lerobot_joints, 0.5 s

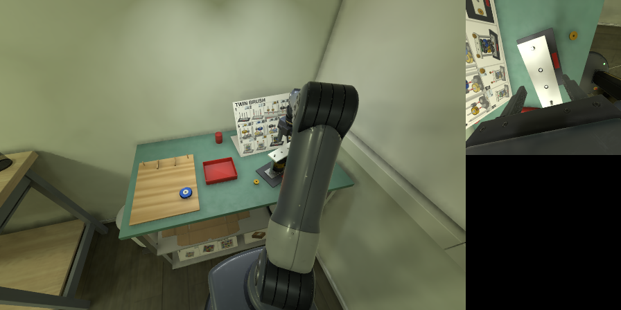R joints 30 42 67 0 71 41, 516 -266 1004, 0 0 -100, -94 -33 0, 74. Torso joints 516. Base. Head -16 46. Camera 19 130 1543, 67 -19 -72, -28 -96 0
{"j1.pos": 30.3, "j2.pos": 41.6, "j3.pos": 67.2, "j4.pos": 0.0, "j5.pos": 71.3, "j6.pos": 40.6, "grip.pos": 68, "t1.pos": 516.5, "forward.pos": 0.0, "left.pos": 0.0, "turn_left.pos": 0.0, "pan.pos": -16.0, "tilt.pos": 46.0}

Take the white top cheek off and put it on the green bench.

{"j1.pos": 30.3, "j2.pos": 43.4, "j3.pos": 68.9, "j4.pos": 0.0, "j5.pos": 67.7, "j6.pos": 40.5, "grip.pos": 68, "t1.pos": 516.5, "forward.pos": 0.0, "left.pos": 0.0, "turn_left.pos": 0.0, "pan.pos": -16.1, "tilt.pos": 45.9}
